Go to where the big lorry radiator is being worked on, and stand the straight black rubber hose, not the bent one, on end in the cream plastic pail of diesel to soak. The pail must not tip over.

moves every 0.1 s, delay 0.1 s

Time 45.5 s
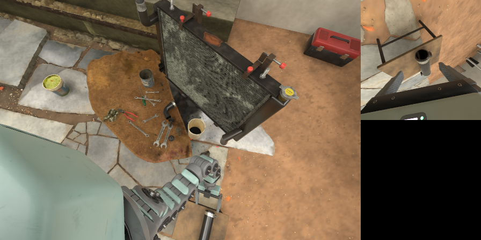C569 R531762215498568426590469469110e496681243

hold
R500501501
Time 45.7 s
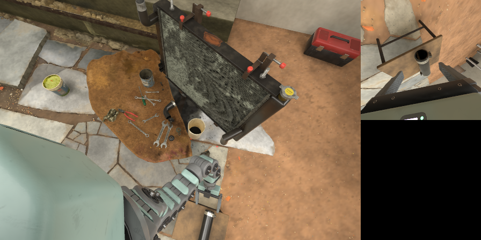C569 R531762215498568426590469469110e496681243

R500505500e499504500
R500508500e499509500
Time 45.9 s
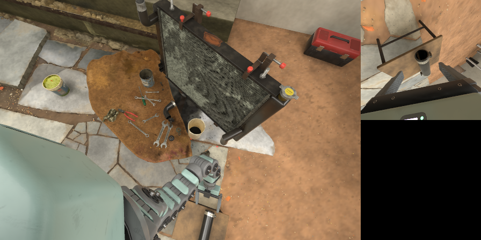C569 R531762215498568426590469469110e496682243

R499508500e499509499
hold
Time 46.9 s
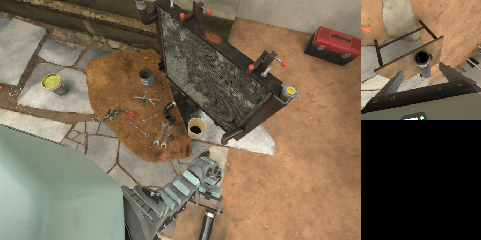C569 R533765209498567426590469470110e498682241

R511520481
R508522486
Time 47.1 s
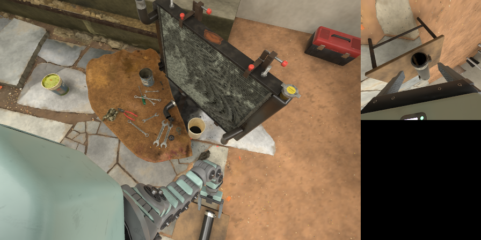C569 R535769205497567425590470470095e501683242

R504520491
R504516495
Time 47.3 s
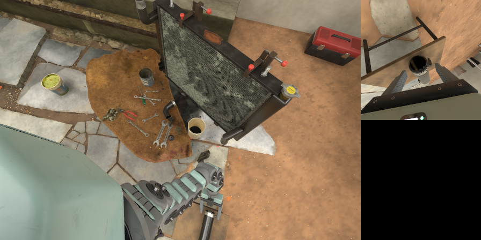C569 R536772203497566425590470470088e503683243

R503511496
R501506497
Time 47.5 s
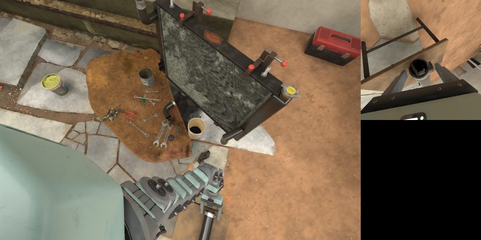C569 R537775202497567425590470470088e505683245

hold
hold
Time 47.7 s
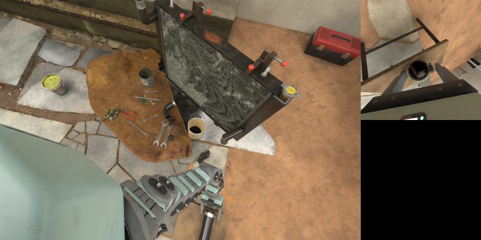C569 R537776202498567426590469470088e507683247

hold
R501500500500500500460
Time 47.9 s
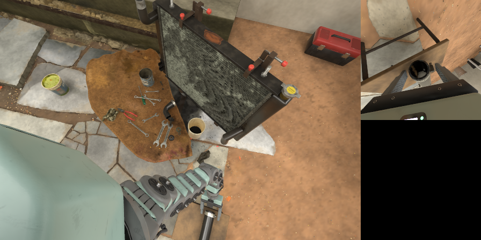C569 R537776202498567426590470470088e506683246

R501500501500500500460
R501500501500500500460
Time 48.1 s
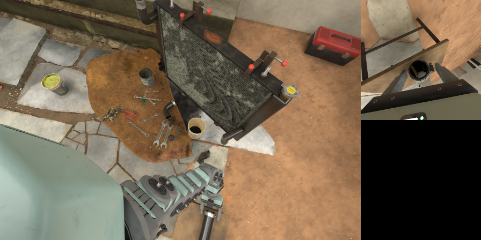C569 R537776202498567426590469470085e507683247

R499500500500500500460
R499500499500500500460
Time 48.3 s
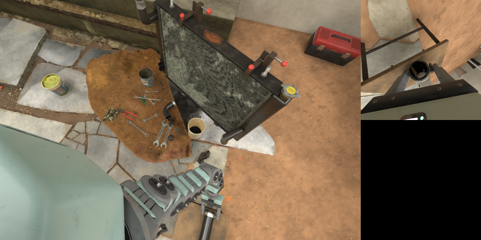C569 R537776202498567426590469470071e507683247

R498500500500500500460
R499500499500500500490
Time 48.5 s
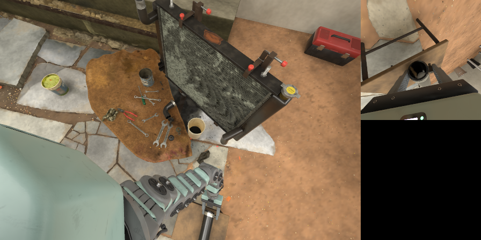C569 R537776202498567426590469470069e506683246

R500500499500500500490
R500500499500500500490
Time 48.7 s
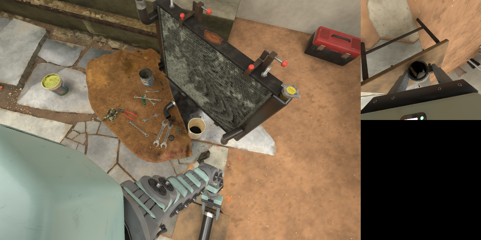C569 R537776202498567426590469470069e506683246

hold
hold
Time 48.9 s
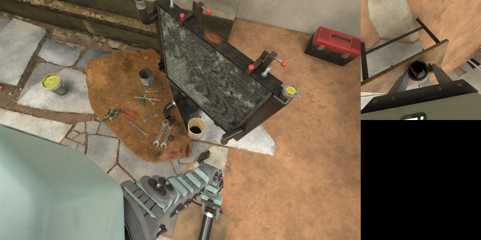C569 R537776202498567426590469470069e506683246

R501500500
hold
hold
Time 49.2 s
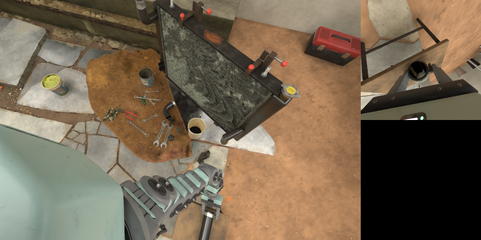C569 R537776202498567426590469470069e506683246

R502496499502500499500
R501490499504500498500
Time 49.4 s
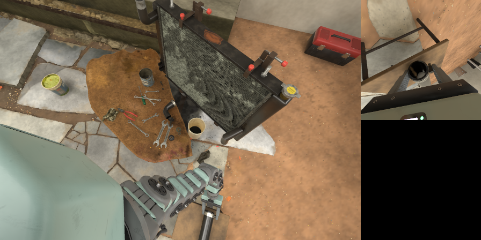C569 R537776202498567426590469470069e506683246

R499485496506500498500
R497482495507500498500
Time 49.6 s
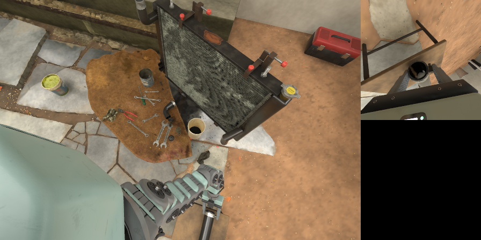C569 R537774202499570429590469468069e500683236

R498480496507500498500e483492463
R499477496509500497500e483488461
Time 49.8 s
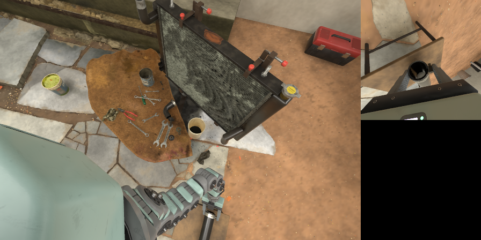C569 R537771202500574433589470467069e498682232

R499473494511500496500e481484458
R497470493513500496500
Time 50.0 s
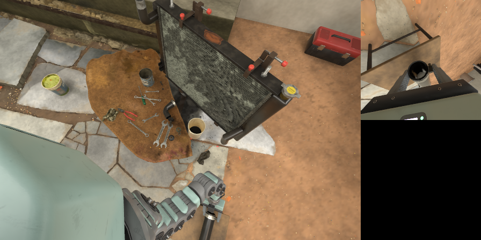C569 R537766201502578438588470464069e495680224

R498467492515500495500
R499465492516500494500e478469450
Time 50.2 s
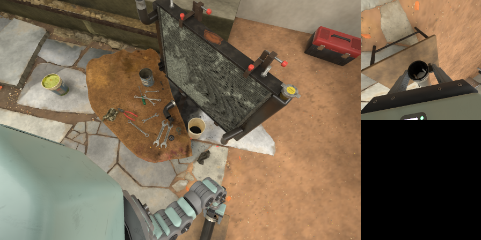C569 R536760200505584447587471461069e490676214

R497468491516500494500e480464450
R497472492515500495500e482463457
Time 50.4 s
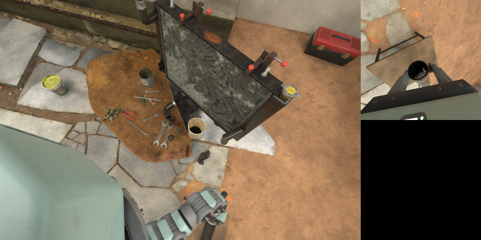C569 R536752199509590458586472458069e484670204

R497475497516501495500e481464464
R499477501516502495500
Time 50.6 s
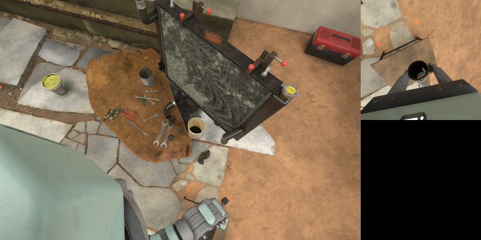C569 R536746198513594469585473455069e480662195

R502478508516504495500e477485489
R508480516516506494500e479494498
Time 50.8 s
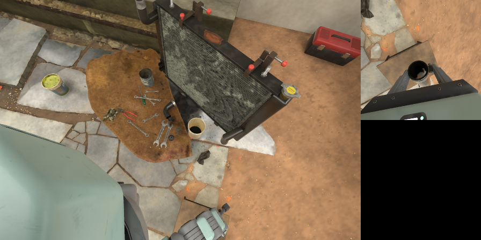C569 R536740198517597483583477449069e473654188

R514481527516507493500e487501504
R518481535516507492500
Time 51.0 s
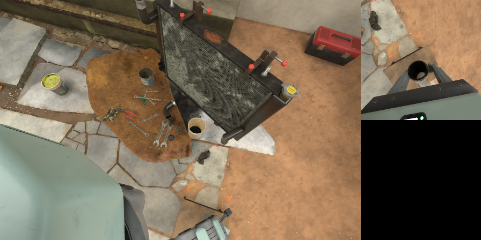C569 R537737201520598492580479444069e472654188

R521484543516507492500
R522487549515507493500
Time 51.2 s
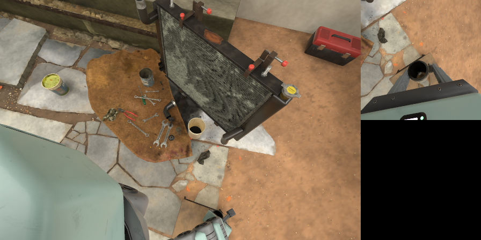C569 R541733208525597502576482438069e470655190

R521489554514507493500
R518490556513507493500
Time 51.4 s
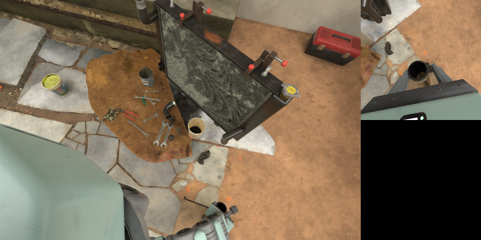C569 R546730221532594514571486431069e470660196

R514493558512506493500
R511495558511505493500
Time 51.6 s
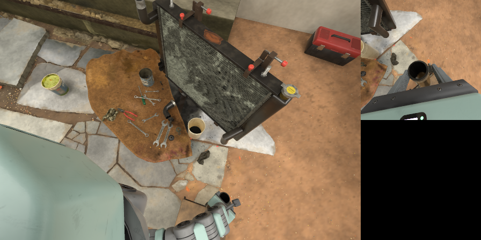C569 R550729230537591519567488427069e470662198

R509496559510505493500
R507496559510505493500
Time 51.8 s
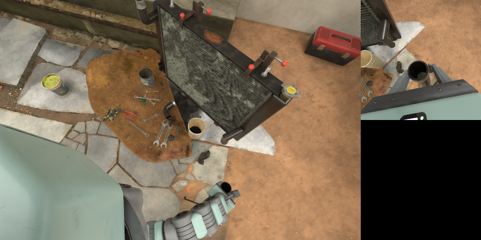C569 R553727245544586526563491423069e469667207

R505498559510505494500
R504499558509505494500
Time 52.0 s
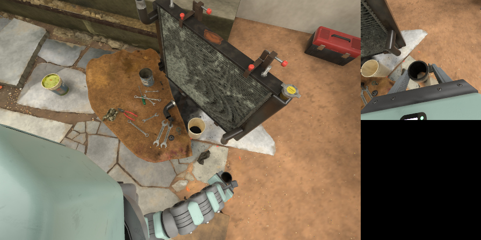C569 R554727255548583529560493421069e468668210

R504500554508505494500
R504500549508504494500
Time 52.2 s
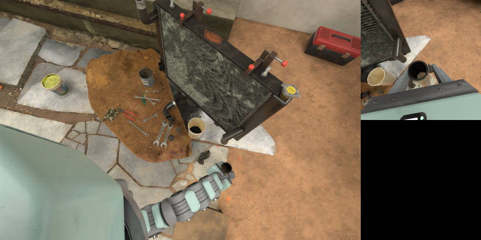C569 R555727267553578533557496418069e467672217

R503500537506502496500
R502501524503501498500
